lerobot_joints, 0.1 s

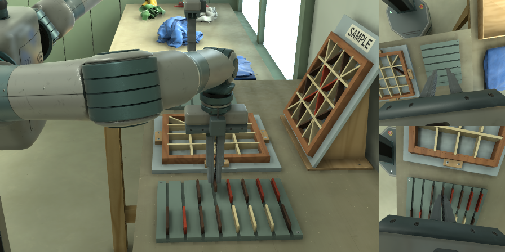R joints 112 42 -112 113 -78 78 -24, 553 -216 39, 0 0 -100, 100 1 0, 5. L joints 121 61 -105 109 -72 96 -132, 530 371 156, 0 0 -100, 0 100 0, 30. Torso joints 599. Camera 455 -1127 602, 4 90 -43, 100 -4 0
{"right_j1.pos": 111.6, "right_j2.pos": 42.4, "right_j3.pos": -111.9, "right_j4.pos": 113.4, "right_j5.pos": -78.5, "right_j6.pos": 77.6, "right_j7.pos": -23.9, "right_grip.pos": 4, "left_j1.pos": 121.1, "left_j2.pos": 60.6, "left_j3.pos": -105.1, "left_j4.pos": 109.4, "left_j5.pos": -72.0, "left_j6.pos": 96.4, "left_j7.pos": -132.2, "left_grip.pos": 24, "t1.pos": 599.2}

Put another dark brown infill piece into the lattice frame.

{"right_j1.pos": 112.1, "right_j2.pos": 37.5, "right_j3.pos": -110.3, "right_j4.pos": 111.3, "right_j5.pos": -76.3, "right_j6.pos": 78.1, "right_j7.pos": -26.2, "right_grip.pos": 0, "left_j1.pos": 121.0, "left_j2.pos": 60.6, "left_j3.pos": -105.1, "left_j4.pos": 109.3, "left_j5.pos": -72.1, "left_j6.pos": 96.3, "left_j7.pos": -132.2, "left_grip.pos": 24, "t1.pos": 599.3}
